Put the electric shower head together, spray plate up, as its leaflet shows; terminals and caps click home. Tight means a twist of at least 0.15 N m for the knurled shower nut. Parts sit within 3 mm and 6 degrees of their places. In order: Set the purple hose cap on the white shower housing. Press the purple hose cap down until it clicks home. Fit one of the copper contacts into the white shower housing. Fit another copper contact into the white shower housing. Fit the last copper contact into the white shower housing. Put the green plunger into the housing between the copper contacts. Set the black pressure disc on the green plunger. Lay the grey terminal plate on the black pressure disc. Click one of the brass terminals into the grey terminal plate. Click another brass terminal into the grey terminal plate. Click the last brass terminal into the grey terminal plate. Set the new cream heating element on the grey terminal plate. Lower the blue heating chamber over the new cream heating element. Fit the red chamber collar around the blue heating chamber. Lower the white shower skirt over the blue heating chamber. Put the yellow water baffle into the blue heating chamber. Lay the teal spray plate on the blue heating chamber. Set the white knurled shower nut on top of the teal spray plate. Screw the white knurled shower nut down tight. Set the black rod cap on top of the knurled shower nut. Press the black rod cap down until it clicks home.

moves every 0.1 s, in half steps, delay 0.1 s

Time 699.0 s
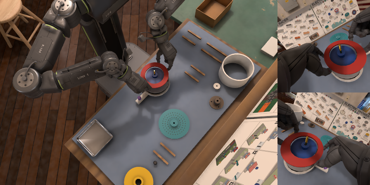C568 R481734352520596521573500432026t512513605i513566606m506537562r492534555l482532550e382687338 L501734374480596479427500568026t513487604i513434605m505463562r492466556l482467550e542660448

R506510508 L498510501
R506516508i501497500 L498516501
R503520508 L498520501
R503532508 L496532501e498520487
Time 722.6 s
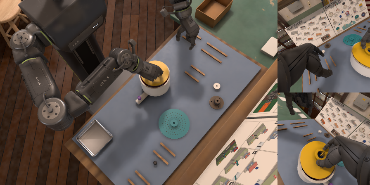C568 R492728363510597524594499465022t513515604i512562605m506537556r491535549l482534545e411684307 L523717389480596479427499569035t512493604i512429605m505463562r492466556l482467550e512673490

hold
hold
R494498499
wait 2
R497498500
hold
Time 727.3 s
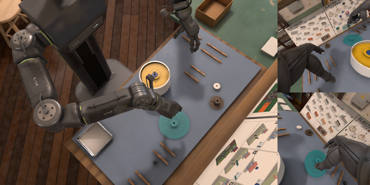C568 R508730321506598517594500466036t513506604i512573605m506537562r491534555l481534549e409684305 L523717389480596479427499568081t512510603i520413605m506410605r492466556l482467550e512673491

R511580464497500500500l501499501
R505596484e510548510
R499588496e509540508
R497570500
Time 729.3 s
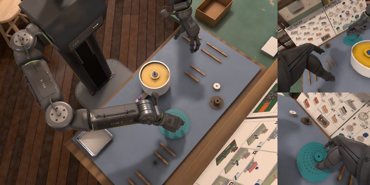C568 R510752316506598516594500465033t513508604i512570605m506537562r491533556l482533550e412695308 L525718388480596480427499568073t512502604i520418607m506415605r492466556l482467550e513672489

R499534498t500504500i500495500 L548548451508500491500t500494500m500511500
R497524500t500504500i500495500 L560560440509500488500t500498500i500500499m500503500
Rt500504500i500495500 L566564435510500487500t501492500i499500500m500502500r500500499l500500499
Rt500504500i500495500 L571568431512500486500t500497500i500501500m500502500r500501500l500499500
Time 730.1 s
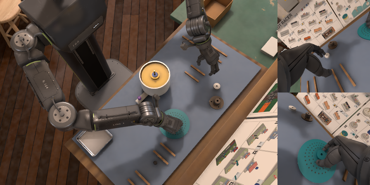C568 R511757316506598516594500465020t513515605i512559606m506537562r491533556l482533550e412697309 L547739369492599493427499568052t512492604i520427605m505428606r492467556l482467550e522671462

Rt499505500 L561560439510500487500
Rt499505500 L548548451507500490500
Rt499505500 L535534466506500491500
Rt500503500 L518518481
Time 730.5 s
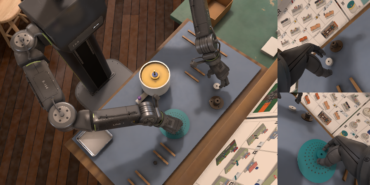C568 R510757316506598516594500465016t513520605i512560606m506537562r491533556l482533550e412697309 L558750359499600500427499568051t512492604i520429605m505428606r492467556l482468550e523677443

R498498501t500505499i501494499
R498482501t501509498i502489498m500500498r500500498l500500498 L502500499
R498462501t501512497i502486497m500500497
R496428501r500500497l501500498
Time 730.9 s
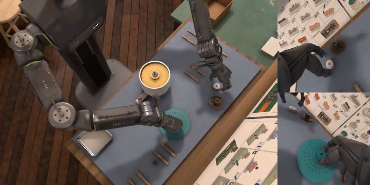C568 R511756316506598516594500465014t513521605i513559605m506537561r491533555l482533549e412697309 L560751357500600500427500568051t512492604i520429605m505428606r492467556l482468550e523678441

R496402501t500508498i500492498m500500497l501500498e496450491
R496380501t501505499i500495499r500500498e496436491
R498372504m500500497r500500498l500500498
R496376508t501508498i501493498r500500498
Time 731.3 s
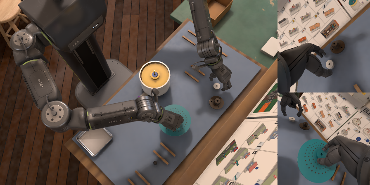C568 R510736316507598516594499465015t513520605i513559605m506537557r492533552l482533546e411686306 L560751358500600500427500568051t512492604i520429605m505428606r492467556l482468550e523678441

R492384516t500509498i501492498m500500498r500501498l500501498 L498498501
R484406535t500510498i501491498m500500498r500501498
R477430555t500511497i501489497m500500498
R467458583t501512497i501488497r500501498l500501499e492466499
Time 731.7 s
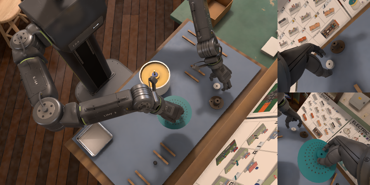C568 R509720320506598516594500465014t513521605i513558605m506537555r492534549l482534544e410680306 L560751358500600500427500568051t512492604i520429605m505428606r492467556l482468550e523678441

R460478603m500501498
R454492618l500501499
R450498623r500501499
R450500623
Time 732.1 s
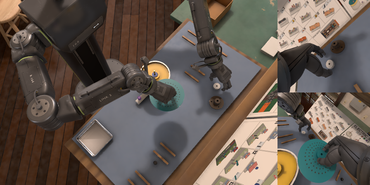C568 R501716340507599516594499465014t513521604i512558605m506538553r492535548l482535543e408674306 L560751358500600500427500568051t512492604i520429605m505428606r492467556l482468550e523678441

R452500622
R458502607e526488515
R465504589
R476512561
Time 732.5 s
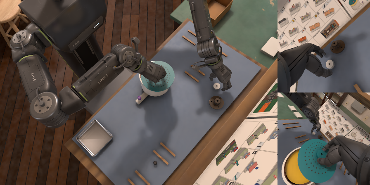C568 R494716357507599516594499465014t513521604i512558605m506538553r492535547l482535543e411673307 L560751358500600500427500568051t512493604i520429605m505428606r492467556l482468550e523678441

R483518538
R490516517t501510498i502490498r499501499
Rt500506499i501494499r500501500
R496502501t500505499i501495499m500500502r500500501l500499501
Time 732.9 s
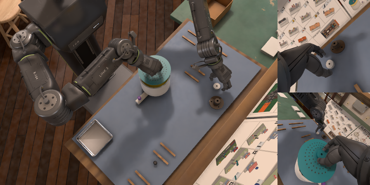C568 R492719363506598516594500465014t513521604i512558605m506538553r491536547l482535543e414673309 L560751358500600500427500568051t512492604i520429605m505428606r492467556l482468550e523678441

Rr500499502
Rm500499502l500499502
Rm500499502
hold
R497502500
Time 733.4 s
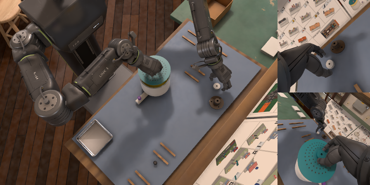C568 R491719363506598516594500465015t513520605i513559605m506537556r492535549l482534545e414673309 L560751358500600500427500568051t512492604i520429605m505428606r492467556l482468550e523678441

R497510500
R497518500
R497528500
R497534500
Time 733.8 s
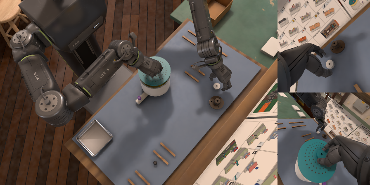C568 R491721363506598516594500465015t513520605i513559605m506537556r492535549l482534545e414674309 L560751358500600500427500568051t512492604i520429605m505428606r492467556l482468550e523678441

R498536501
R498534501
R497526500
R497516500
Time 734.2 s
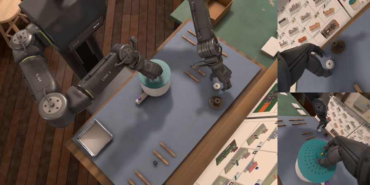C568 R492728363506598516594500465015t513520605i513559605m506537556r492535549l482534545e414679309 L560751358500600500427500568051t512492604i520429605m505428606r492467556l482468550e523678441

R496508501
hold
Rt501506499i501494499r500500501l501500500
Rt501507499i501493499
Rt501509498i501491498m500501499r500500499l500500499
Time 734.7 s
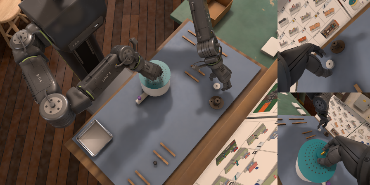C568 R491729363506598516594500465014t513521605i513559605m506537556r492535550l482534545e414680309 L560751358500600500427500568051t512492604i520429605m505428606r492467556l482468550e523678441

Rt500504499i500496499m500500499r500500499 L497506500t500495500i500505500m500505500
Rt499500500i500500499m500499500l499500500 L497518500
Rt500499500i500501500m500499501l500500501 L497528500t500495500i500505500m500505500
Rt500498500i500502500 L498534501t500496500i500505500m500506500
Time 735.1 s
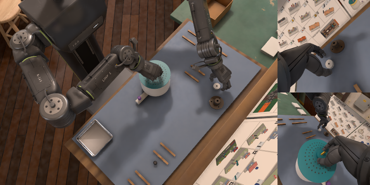C568 R491729363506598516594500465015t513520604i512560605m506536555r492535549l481534545e414680309 L560753358500600500427500568043t513489604i520433605m505433606r492467556l482468550e523679440

Rt500497500i500502500 L498528501t500496500i500505500m500506500
Rt499496500i500503500 L497516502500498500500t500496500i500505500m500506500r500499500
R499492498t499492500i500505500m500500502r500500502l500500501 L496506501t500496500i500505500m500506500
R498474497t499491500m500500504r500500503e498478501 L496500501500500500500t500496500i500506500m500506500
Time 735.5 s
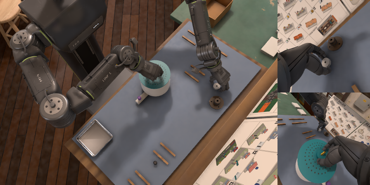C568 R491729363506598516594500465019t513518604i512563605m506536556r492535549l481534545e414679309 L560758358500600500427500568032t513484604i520439606m505440606r492466556l482468550e523681439

R501458484t500494500m500500505r500500503l500500501 L497498500t500496500i500506500m500506500
R507448467t500499500r500500503l500500501 Lt500496500i500506500m500506500
R517442440l501498503 Lt500501500i500506500m500501500
R526438415t500502500m500500501r500500502 Lt500495499i500502499m500503498
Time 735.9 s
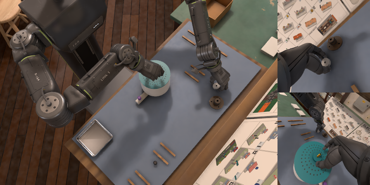C568 R493722359506598516594500465027t512511604i512566605m506536561r492535553l481534547e412674307 L560758358500600500427500568024t513482605i520446606m505445606r492466556l482468550e523681439

R530434397l501499502 Lt501488497i500503498m500505497r500500498l500499498
R531432389 Lt501483496i499504498m500506497l501500498
R532432390r500499501l500500501 L496488501t501485497r500500497l501500498
R530434394e492480499 L494472502i499506499m499507498l501499498e496482501
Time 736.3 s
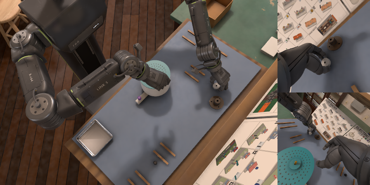C568 R498713344506598516594500465026t512512604i512566605m506536562r492535554l482532549e408672306 L560758357500600500427500568023t513481604i520446605m506445605r492466554l482467549e523681439

R526442408 L481456504500496500500r500500498l501500498
R519454428 L462450506500490500500i499507498m499508497r500500498l500500498
R511470454 L435444507500482500500
L409436509500476500500t501485497r500500498l500500498
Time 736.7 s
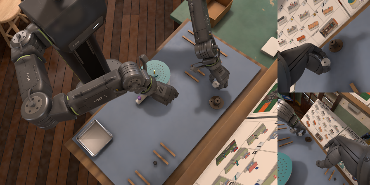C568 R504702327506598517594500465026t512512604i512566605m506536562r492534555l482532550e407669306 L556751358500600500424500565022t513480604i520446605m505445605r492466551l482467546e523676442

R500494493 L393430511500470500500t502485496m500508497r500500498
L384426512500468500500r500500498l500499498e492452496
L381426512501468502500r500499498e488448484
L380426513501468502500e484442475
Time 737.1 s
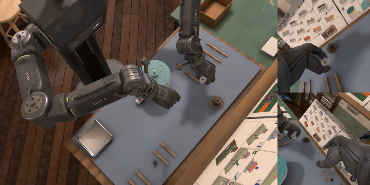C568 R504701325506598516594500465026t512512604i512566605m506536562r492534555l482532550e407669306 L538739359500600499414501551022t513480604i520446605m505446605r492466549l482466544e522668443

L378426512501468502500e474426462
L381426512503468500500e459404449
L381426512503468500500t500485496i499507498r499499499l500499499e440384440
L380426513503468500500e421374439
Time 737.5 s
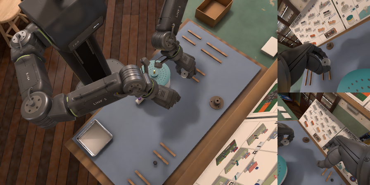C568 R504701325506598516594500465026t512512604i512566605m506536562r492534555l482532550e407669306 L520728360500600499407500536022t513480604i520446605m505446605r492465548l482466543e518658439

L385432514503468500500e408380441
L395442514501470502500e403394448
L414464509501474502500e411418455
R500498503 L436490508501482502500e424444459
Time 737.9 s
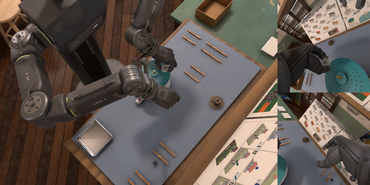C568 R504701325506598516594500465026t512512604i512566605m506536562r492534555l482532550e407669306 L499715362501600499401501516022t513480604i520446605m505445605r491465547l482465543e500633427

L456514505501488502500e448470461
L475532504e473494465
L487534502
hold
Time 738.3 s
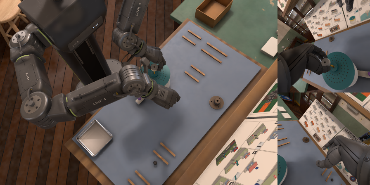C568 R504701325506598516594500465026t512512604i512566605m506536562r492534555l482532550e407668306 L492718363500600500400500509022t513480604i520446605m505445605r491465547l482465543e493630421

hold
hold
hold
hold
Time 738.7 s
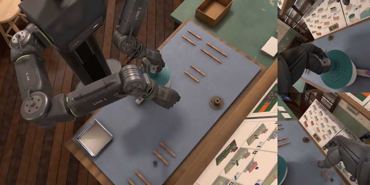C568 R504701325506598516594500465026t512512604i512566605m506536562r492534555l482532550e407668306 L491720363500600500400500509022t513480604i520446605m505445605r491465547l482465543e493630420

hold
R500500503
R501500504
hold
L500500503
hold
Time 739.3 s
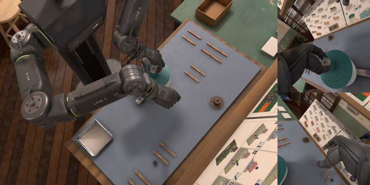C568 R505701325506598516594500465026t512512604i512566605m506536562r492534555l482532550e407669306 L491720363500600500400500509022t513480604i520446605m505445605r491465547l482465543e493630420

hold
L501506502
L501512502
L501520502
L501526502
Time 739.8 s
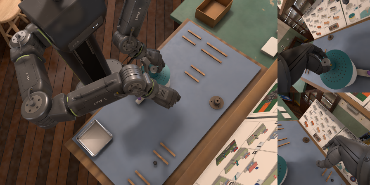C568 R505701325506598516594500465026t512512604i512566605m506536562r492534555l482532550e407669306 L492721363500600500400500509022t513480604i520446605m505445605r491465547l482465543e494631419

L500526503
L498524501
L498516501
hold
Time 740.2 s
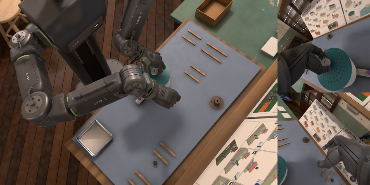C568 R505701325506598516594500465026t512512604i512566605m506536562r492534555l482532550e407669306 L492726363500600500400500509022t513480604i520446605m505445605r491465547l482465543e495634417

hold
hold
hold
L500502503500502500500
L501502504500506500500
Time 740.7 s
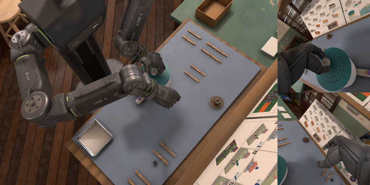C568 R505701325506598516594500465026t512512604i512566605m506536562r492534555l482532550e407669306 L492726363500600500400500509022t512480604i520447605m505446605r491465547l482465543e495634417

L501504504500526500500
L500506503500550500500i499507498m500507498r500499500e538516534
R500498503 L500506503500582500500e560528560
L498508501500606500500e593560590
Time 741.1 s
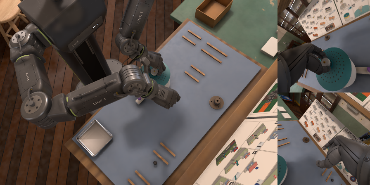C568 R504701325506598516594500465026t512512604i512566605m506536562r492534555l482532550e407669306 L492726363500600500403500522022t513480604i520447605m505446605r491464547l482465543e497634420

L498508501500622500500e606590613
L498510501500626500500e599602621
L500508503500628500500e577598615
L500508503498628501500e551578597
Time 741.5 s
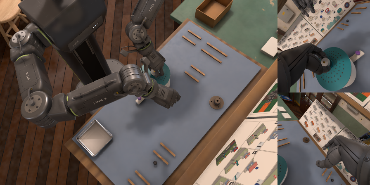C568 R505701325506598516594500465026t512512604i512566605m506536562r492534555l482532550e407669306 L492726363500600501445499584022t513481604i520447605m505446605r491464547l482465543e515649442

L498508504498622501500e533564570
L498508504496614501500
L498508501496610501500
L500508500496608501500
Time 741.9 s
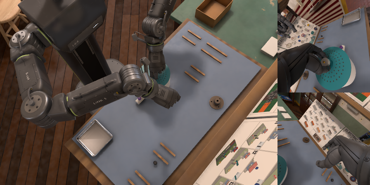C568 R504701325506598516594500465026t512512604i512566605m506536562r492534555l482532550e407669306 L491726363500600502506498600021t513480604i520447605m505446605r491464547l482465543e519656451

L498508501498610501500
L498508501500616503500e517576462
L498508501500622503500e509564438
L497506502500628503500e501554422
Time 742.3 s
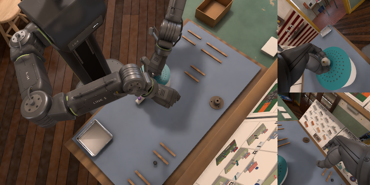C568 R504701325506598516594500465026t512512604i512566605m506536562r492534555l482532550e407669306 L491726363501600501565499576022t513480604i520447605m505446605r491464547l482465543e522667450

L497506502500624503500e493538410
L497506502500610503500e485512414
L497506502500586503500e482492426
L498506501501552502500
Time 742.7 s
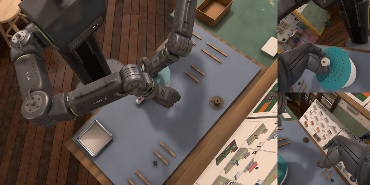C568 R505701325506598516594500465026t512512604i512566605m506536562r492534555l482532550e407669306 L491726363500600500600500507022t513480604i520447605m505446605r491464547l482465543e521672433

hold
hold
L498506501500502500500t498485496m500506498
hold
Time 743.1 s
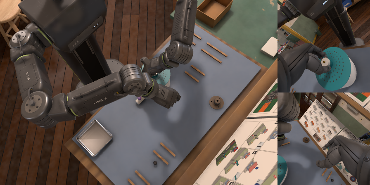C568 R505701325506598516594500465026t512512604i512566605m506536562r492534555l482532550e407669306 L491726363500600500600500491022t514480604i520447605m505446605r491464547l482465543e520671431

R496502501t500497500i500504500 Lt499490498i499505499m500504499
R488514507502504499500 L497504500t501498500i500501500m500501500
R475530514503508498500 L499504498499498498500t501500500i500499500m500499500
R460552523506514498500 L499504498499496498500t501501500i500498500m500499500
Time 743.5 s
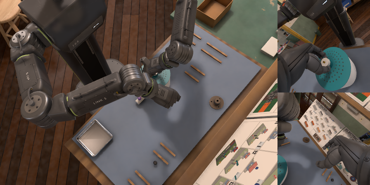C568 R504702326507598517593500464030t512510604i512569605m506536562r492534555l482532550e406669305 L491726363500600500600500491023t513482604i520446605m505445605r491464547l482465543e520671431

R446570531508520497500 L502502499499490498500t500501500i500498500m500498500
R436584538509522496500 L500498500500470500500t500502500i500498500m500498500e504490522
R430590543510524493500 L498498501500442500500t500505500i500492500m500492500r500500501l500500501
R428594544511526494500e458542484 L498498501500410500500t499503500i499491500r500502505l501502502
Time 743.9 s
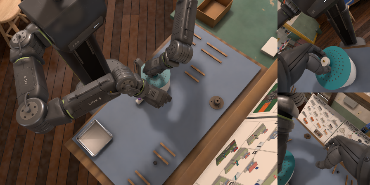C568 R495714331512597520588499453030t512510604i512570605m506536562r492534555l482532550e398676301 L491727363500600500600500502028t513483604i520443605m505442605r491464547l482465543e521670434

R428594547511526494500e463548488 L500500503500388500500t499501500i500494500m500495500r500501503l500502504e509470581
R428596547509526496500 L500498503500376500500i500499500r500502503l500501503
R431592545509524496500 L498496501498374501500r500502503e488428564
R439582539509522496500 L496496501497382500500l500500503
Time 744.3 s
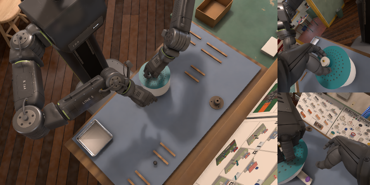C568 R482731338518596523580499440030t512510604i512570605m506536562r492534555l482532550e392685299 L492727363501600501578498563037t513486604i520436606m505436605r491466551l481467546e521662447

R448570531508518497500 L494496499497390500500r500500502l500500502e445366497
R461552522505512496500 L496496501498406501500e422352463
R477538512503508498500 L497496502500422503500r500500501l501500501e431388462
R488526507 L496498505500434503500r500500501e471458484
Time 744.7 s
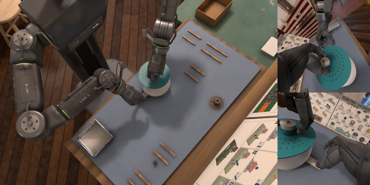C568 R475742343523594525574500432030t512510604i512570605m506536562r492534555l482532550e389692299 L491727363501600501530499595037t513485604i520436606m505436605r491467554l481467548e513645447

R495520504 L497500502498438501500e515522506
R498516504 L500500500497430500500r500499501l500500501e541562511
L503498498497410500500e546580495
L502496499499388498500
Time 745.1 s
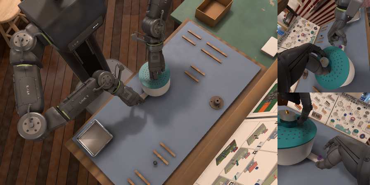C568 R473746344524594525573500431030t512510604i512570605m506536562r492534555l482532550e389695300 L491727363500600502485498599037t513485604i520436606m505436605r492466555l482467550e514647446

L500496500499374498500
L497498500499370498500e465480394
L496500501499370498500e428442379
L497498500500376497500e398420379
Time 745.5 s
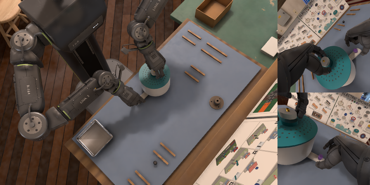C568 R473747344524594525573500431030t512510604i512570605m506536562r492534555l482532550e389695300 L491727363499600501429499570037t513485604i520436606m505436605r492466556l482467550e514649436

L498498501500392497500e404436400
L498496501500416497500
L500498503502450499500
hold
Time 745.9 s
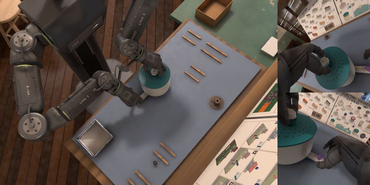C568 R473747343524594525573500431030t512510604i512570605m506536562r492534555l482532550e389695300 L491727363500600500401500512037t513485604i520436606m505436605r492466556l482467550e500638418

hold
hold
hold
R498512504t500505500i500495500 L501498504499502498500t500496500i500505500m500505500
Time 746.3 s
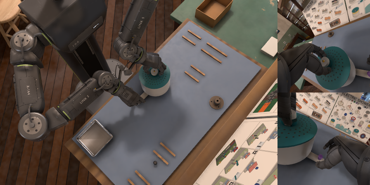C568 R473747344524594525573500431030t512510604i512570605m506536562r492534555l482532550e389695300 L491727363500600501400500502037t513485604i520436606m505436605r492466556l482467550e498638416

R498528504t500506500 L504498505t500495500i500506500
R501542504i500495500 L505500504497502500500i500506500m500505500
R501546504t500504500i500495500 L504500502498506501500t500496500i500506500m500505500
R500540503t500504500i500496500e505518504 L501500502500526500500t500501500i500506500m500505500e502490513
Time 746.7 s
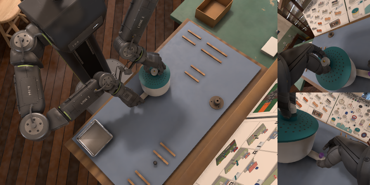C568 R473751344524594525573500431023t512515604i512565605m506536562r492534555l482532550e389698300 L492727363500600500400500503028t513482604i520442606m505441605r492466556l482467550e498638417

R498530501i500496500 L501500502500552500500i500506500m500506500e507484530
R498516501t500504500i500496500 L498500501500586500500i500501500m500506500
Rt500504500i500496500 L496500501500612500500t500496499i500503499m500501499e571534591
Rt500504500i500496500 L496498501500626500500t500489498i499505498m500502498r500500499l501500499e601578617
